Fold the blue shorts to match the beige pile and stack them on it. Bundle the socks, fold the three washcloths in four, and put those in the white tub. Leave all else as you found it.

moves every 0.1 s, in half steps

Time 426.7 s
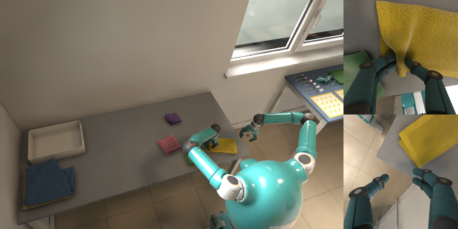C549 R664863513494600504416493554051t500465645i512533647m488533647e738784496 L600885503504600500600496509018t500518646i512483647m488483647e550808449

Lt500495500i500506500m500505500
Lt500495500i500506500m500505500
Lt500494500i500506500m500505500
Lt500494500i500506500m500505500
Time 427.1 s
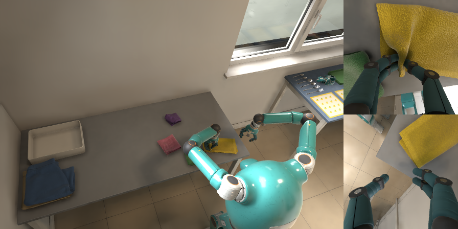C549 R664863513494600504416493554051t500465645i512533647m488533647e738784496 L600885503504600500600496509005t500512646i512490647m488489647e550808449

Lt500494500i500506500m500505500
Lt500493499i500507499m500506500
Lt500497498i500509498m500506499
Li500505498m500507499
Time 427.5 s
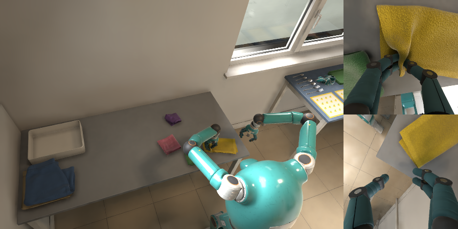C549 R664863513494600504416493554051t500465645i512533647m488533647e738784496 L600885503504600500600496509003t500512647i512492649m488492648e550808449

Lt500497498m500508499
Lm500507499
Lt500485494i500512495m500509495
Lt500474487i500521490m500517490
Lt500467479i500527484m500524485
Li500527485m500524486
Lt500469480
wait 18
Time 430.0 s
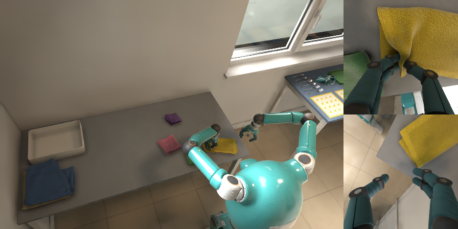C549 R664863513494600504416493554051t500465645i512533647m488533647e738784496 L600885503504600500600496509000t500510646i512494647m488495647e550808449

L502496501501500504500
L504490501500500508500
L506486502499500512500
L505482504498500514500
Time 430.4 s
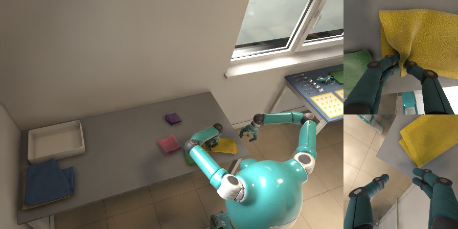C549 R664863513494600504416493554051t500465645i512533647m488533647e738784496 L601883503497600500600503509000t500510646i512494647m488495647e552806450

L507480506499500516500
L508478507499500518500
L508478507498500522500
L508478507498500522500
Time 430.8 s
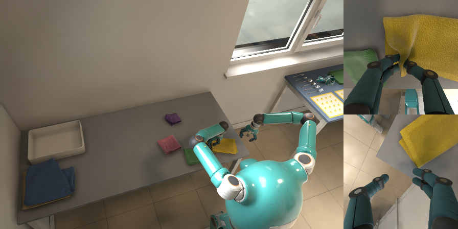C549 R664863513494600504416493554051t500465645i512533647m488533647e738784496 L602878505482598499598518509000t500510646i512494647m488495647e559802455

L510478509498500522500
L510480509499500525500
L509480511500500523500
L507484510498500520500
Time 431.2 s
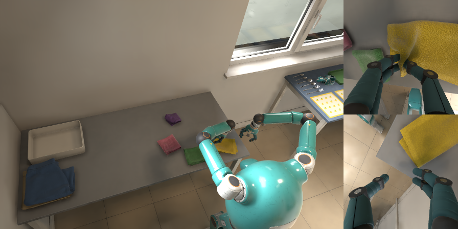C549 R664863513494600504416493554051t500465645i512533647m488533647e738784496 L604874507466594497594534509000t500510646i512494648m488495647e569799459

L506488508497500516500
L507490506499500512500t500470481
hold
hold
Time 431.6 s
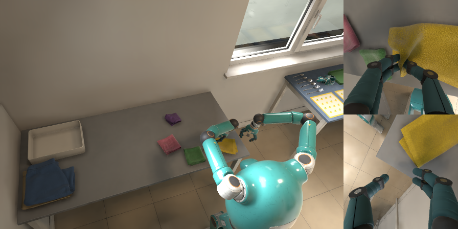C549 R664863513494600504416493554051t500465645i512533647m488533647e738784496 L605873507460591496591541508000t500510646i512494648m488495647e575798461

hold
hold
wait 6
R496504493501494502500e498494501
R490506485501488504500e498496501 Le504494501
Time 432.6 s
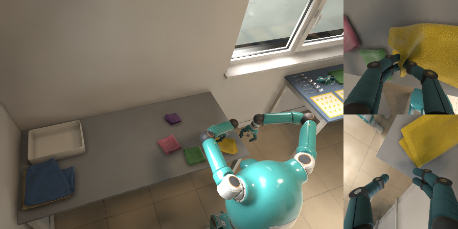C549 R664863513494600504416493554051t500465645i512533647m488533647e738784496 L604873507460591496591540508000t500510646i512494648m488495647e575798461

R481510478502482507500
R477512472504476509500
R474520468504472509500
R468518468504470509500
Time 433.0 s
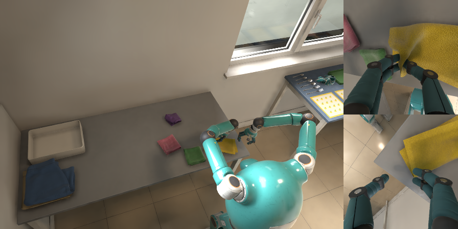C549 R659867507487599504409486538051t500465645i512533647m488533647e738786496 L605873507460591496591541508000t500510646i512494648m488495647e575797461

R465516469505470512500
R465518469504470514500
R462520472503472511500
R460522474501472511500
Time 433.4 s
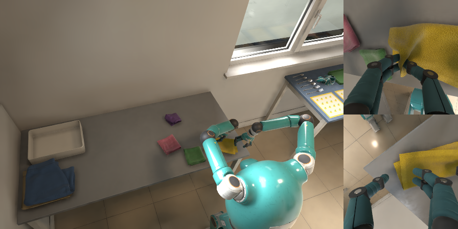C549 R651870501477597504404477516051t500465645i512533647m488533647e735790498 L605873507460591496591541508000t500510646i512494648m488495647e575797461

R459522476501474511500
R459520478501478511500
R460518478501480511500
R464518481500482508500e477514506
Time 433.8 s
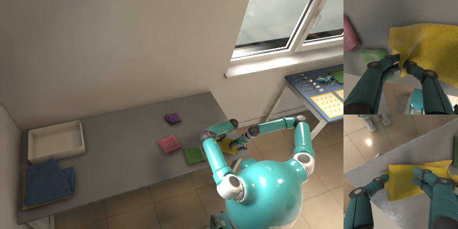C549 R642875495470595500405470499051t500465645i512533647m488533647e731795499 L604873507460591496591540508000t500510646i512494648m488495647e575797461

R470514487500486506500e479510507
R477510491500490506500
R489506495
hold
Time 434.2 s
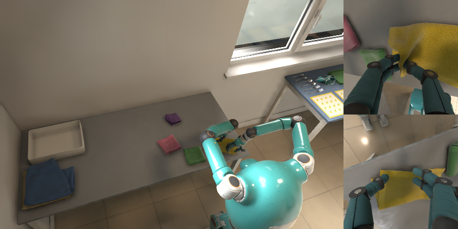C549 R637877493466594497406466492051t500465645i512533647m488533647e728797500 L604873507460591496591540508000t500510646i512494648m488495647e575797462

hold
hold
hold
R500504500501500498500
R501508498
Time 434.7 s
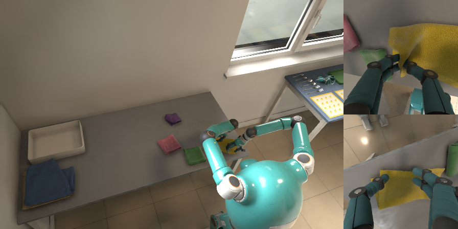C549 R637877493466594497406466492051t500465645i512533647m488533647e727797500 L604873507460591496591540508000t500510646i512494648m488495647e575797462

R499510498499500496500
R501512498499500496500
R501514498502500494500
R501516498502500494500
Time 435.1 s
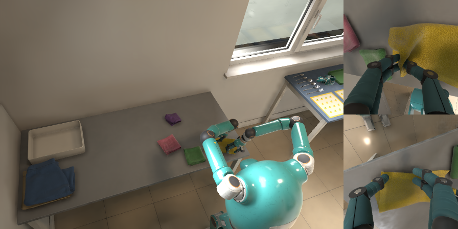C549 R637880493469595497405469492051t500465645i512533647m488533647e725798501 L604873507460591496591540508000t500510646i512494648m488495647e575797462

R499516498500500494500
R499516498500500494500
R499514498502500494500
R501512498502500494500
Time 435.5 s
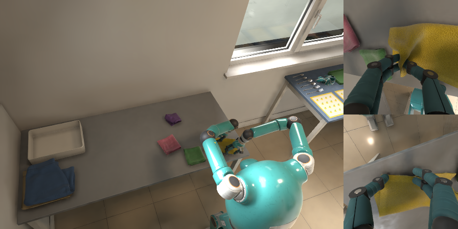C549 R637883492474596498404474492051t500465645i512533647m488533647e722800501 L604873507460591496591540508000t500510646i512494648m488495647e575797462

R501510498
R501508498499500498500
hold
R500502500
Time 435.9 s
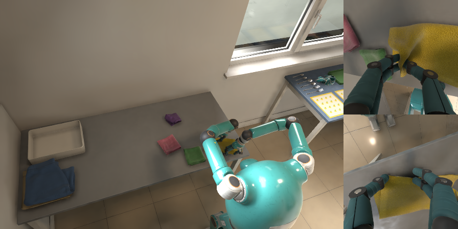C549 R637885492476597498403476492051t500466645i512533647m488533647e721801501 L604873507460591496591540508000t500510646i512494648m488495647e575797462

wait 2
R502500501
R506500502
R510500501
R510500501t500500501
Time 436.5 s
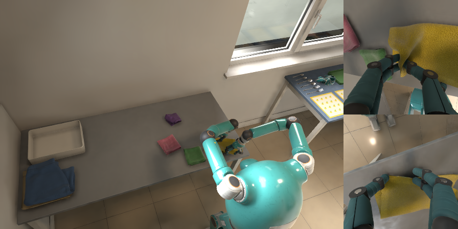C549 R638885492476597497403476492050t500466645i512533647m488533647e722800501 L604873507460591496591540508000t500510646i512494648m488495647e575797462

R512500501
R514500502
R515502504
R513502504t500499500
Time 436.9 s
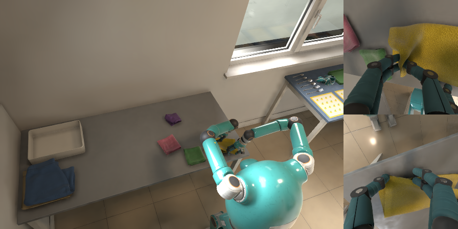C549 R641885493476597498403476492049t500467646i512533647m488533647e724800501 L604873507460591496591540508000t500510646i512494648m488495647e575797461

R514500502
R512500501
R510500503t500498500
R506500502
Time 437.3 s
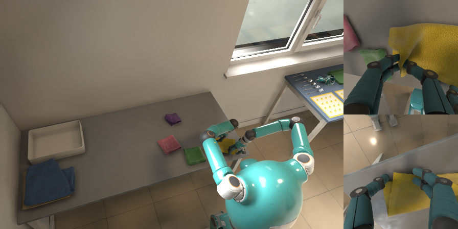C549 R643885493476597498403476492050t500466646i512533647m488533647e727800500 L604873507460591496591540508000t500510646i512494648m488495647e575797462

hold
hold
R500500500
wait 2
R500496500
R500492500
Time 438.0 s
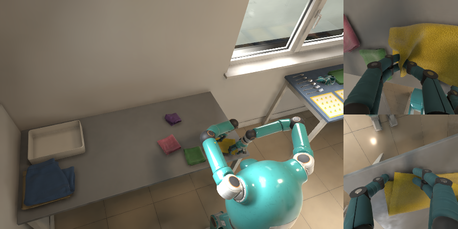C549 R644884493476597497403476492051t500465646i512533647m488533647e727800500 L604873507460591496591540508000t500510646i512494648m488495647e575797462

R500488500
R500488500
R494490500
R490492499
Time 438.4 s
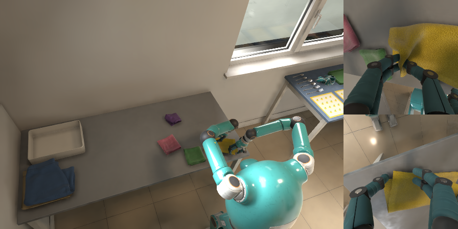C549 R643882493476597498403476492051t500465646i512533647m488533647e727798500 L604873507460591496591541508000t500510646i512494648m488495647e575797462

R484496497
R482500497
R482500497e478496504
R482500499
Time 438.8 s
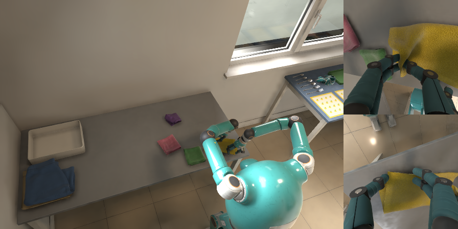C549 R639882493476597498403476492051t500465646i512533647m488533647e724798501 L604873507460591496591541508000t500510646i512494648m488495647e575797462

R482500497
R483502495
R486504498
R490508499
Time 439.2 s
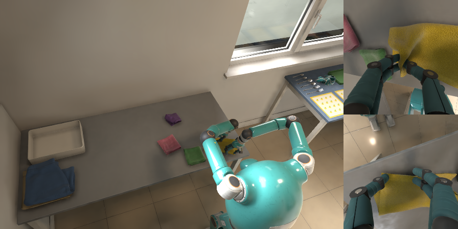C549 R636882492476597497403476492051t500465646i512533647m488533647e720799502 L604873507460591496591540508000t500510646i512494648m488495647e575797461

R496512499
R500514500
R500512500
R500508500
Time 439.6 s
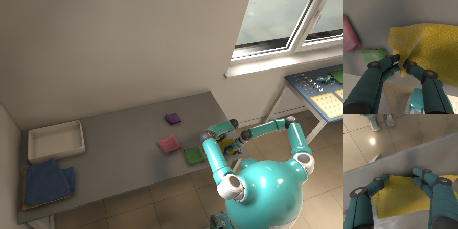C549 R636885492476597497403476492051t500465646i512533647m488533647e719800502 L604873507460591496591540508000t500510646i512494648m488495647e575797461

R500504500
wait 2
R502502501
R504502501t500500499
R508502502
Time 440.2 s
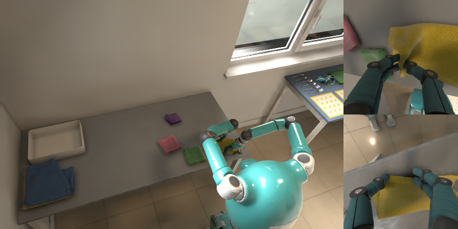C549 R636885492476597497403476492049t500467645i512533647m488533647e719801501 L604873507460591496591540508000t500510646i512494648m488495647e575797461

R512502501
R512502501t500499501
R514500502
R514500502t500498501
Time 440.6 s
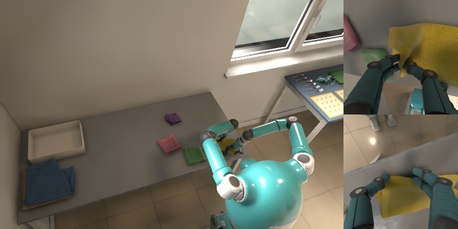C549 R639885492476597498403476492049t500468645i512533647m488533647e722800501 L604873507460591496591540508000t500510646i512494648m488495647e575797461

R514502502
R512502503t500497501
R513502504
R512502501t500496501
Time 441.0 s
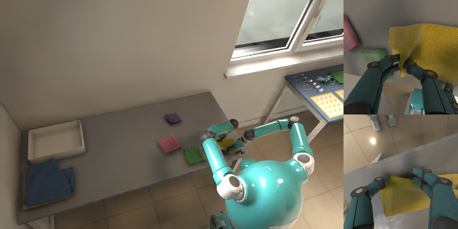C549 R641885493476597498403476492048t500469645i512533647m488533647e724800501 L605873507460591496591540508000t500510646i512494648m488495647e575797461

R512502501t500495501
R510502503
R508502502t500494501
Rt500493501
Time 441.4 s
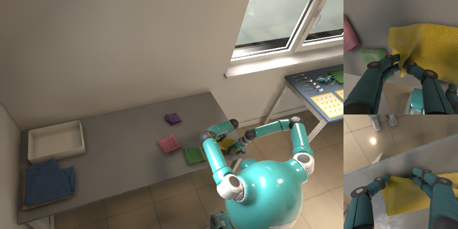C549 R643885493476597498403476492048t500469645i512533647m488533647e726800500 L605873507460592496591540508000t500510646i512494648m488495647e575797461

hold
R502502499t500492500
hold
Rt500492500
hold
Rt500494501
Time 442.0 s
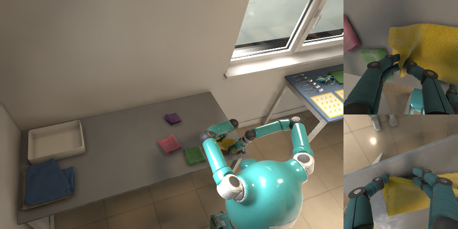C549 R643885493476597498403476492051t500465645i512533647m488533647e726799500 L605873507460591496591540508000t500510646i512494648m488495647e575797461

hold
Rt500497501i500499500m500499500
Rt500503500i500496500m500496500
Rt500507499i500493499m500493499
Rt500507499
Ri500496499m500495499
